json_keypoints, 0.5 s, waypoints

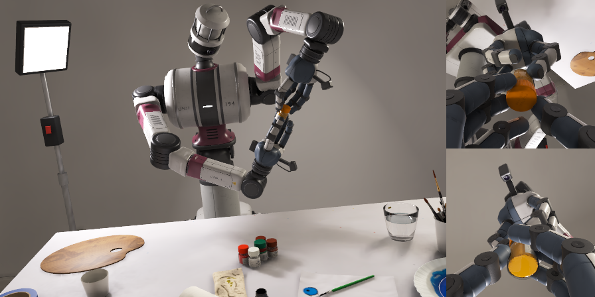R 577 228 335, 28 40 87, -89 44 8, 20, tips 0 -18 145, 23 -2 142, 0 19 146, -23 13 146. L 581 237 381, -32 -46 -83, 70 -70 11, 18, tips 0 18 145, 23 -13 146, 0 -17 146, -23 3 143. Camera 1786 92 550, -97 -3 -22, -1 99 -10
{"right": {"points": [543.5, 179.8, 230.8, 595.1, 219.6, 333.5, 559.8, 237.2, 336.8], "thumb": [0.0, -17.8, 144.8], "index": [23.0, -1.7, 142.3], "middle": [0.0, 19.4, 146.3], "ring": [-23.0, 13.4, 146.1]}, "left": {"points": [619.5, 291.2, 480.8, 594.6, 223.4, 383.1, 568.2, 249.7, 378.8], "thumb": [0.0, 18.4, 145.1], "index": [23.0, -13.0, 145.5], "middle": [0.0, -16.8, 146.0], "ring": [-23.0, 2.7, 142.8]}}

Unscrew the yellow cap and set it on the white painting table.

{"right": {"points": [544.0, 176.5, 231.6, 586.0, 215.2, 337.9, 570.5, 233.9, 334.3], "thumb": [0.0, 1.2, 135.8], "index": [23.0, -1.5, 142.3], "middle": [0.0, 7.5, 143.2], "ring": [-23.0, 3.6, 142.2]}, "left": {"points": [625.3, 291.8, 482.1, 598.1, 234.5, 379.6, 576.9, 239.6, 384.8], "thumb": [0.0, 1.9, 138.9], "index": [23.0, 0.7, 139.4], "middle": [0.0, -6.1, 142.2], "ring": [-23.0, 2.8, 142.8]}}
